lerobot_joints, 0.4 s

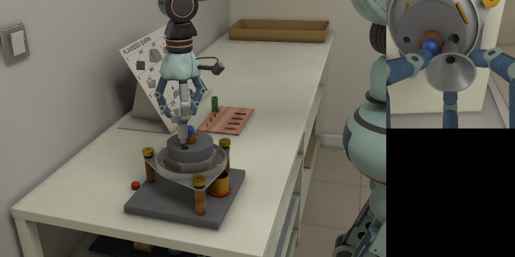R joints -37 35 82 -2 58 -22, 465 348 245, 1 3 -100, 51 86 3, 46, tips 0 -31 146, 27 16 146, -27 15 146. Torso joints 318. Base. Camera 87 1248 647, 33 -85 -41, -94 -34 -5
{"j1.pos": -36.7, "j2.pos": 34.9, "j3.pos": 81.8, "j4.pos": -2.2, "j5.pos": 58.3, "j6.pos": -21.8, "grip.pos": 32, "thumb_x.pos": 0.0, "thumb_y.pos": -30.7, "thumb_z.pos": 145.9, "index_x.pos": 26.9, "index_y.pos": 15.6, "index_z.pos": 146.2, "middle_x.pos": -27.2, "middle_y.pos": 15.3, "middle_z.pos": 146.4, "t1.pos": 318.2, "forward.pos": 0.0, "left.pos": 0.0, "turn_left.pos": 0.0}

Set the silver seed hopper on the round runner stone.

{"j1.pos": -37.6, "j2.pos": 35.8, "j3.pos": 82.8, "j4.pos": -2.4, "j5.pos": 56.5, "j6.pos": -20.9, "grip.pos": 22, "thumb_x.pos": 0.0, "thumb_y.pos": -28.3, "thumb_z.pos": 145.3, "index_x.pos": 24.5, "index_y.pos": 14.2, "index_z.pos": 145.9, "middle_x.pos": -23.9, "middle_y.pos": 13.8, "middle_z.pos": 146.1, "t1.pos": 318.2, "forward.pos": 0.0, "left.pos": -0.1, "turn_left.pos": 0.0}
